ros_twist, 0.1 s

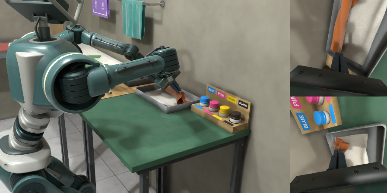R 618 24 882, 63 -1 -77, -77 2 -63, 3. L 614 218 879, 64 -2 -77, -77 1 -64, 2. Base. Camera -236 -1079 1387, 49 79 -36, 85 -52 0

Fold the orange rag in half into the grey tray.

right_twist: {linear: {x: -0.103, y: 0.001, z: -0.097}, angular: {x: 0.01, y: -0.08, z: 0.02}}
right_gripper: {position: 0.005}
left_twist: {linear: {x: -0.106, y: 0.006, z: -0.101}, angular: {x: -0.03, y: -0.08, z: 0.00}}
left_gripper: {position: 0.004}
cmd_vel: {linear: {x: 0.000, y: 0.000}, angular: {z: 0.00}}
